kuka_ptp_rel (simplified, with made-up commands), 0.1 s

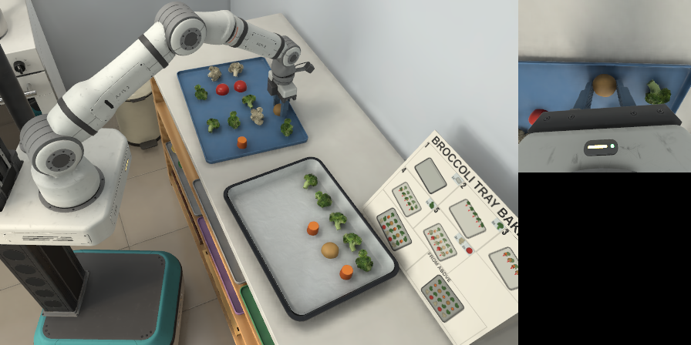R joints -35 57 69 0 54 10, 619 389 21, 0 1 -100, 42 -91 -1, 42. Torso joints 534. Base. Camera 514 -705 1030, 3 63 -78, 100 0 4

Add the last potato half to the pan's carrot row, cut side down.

PTP_REL {A1 0.05, A2 -0.70, A3 0.28, A4 0.00, A5 0.40, A6 -0.05}
GRIP(37.8)
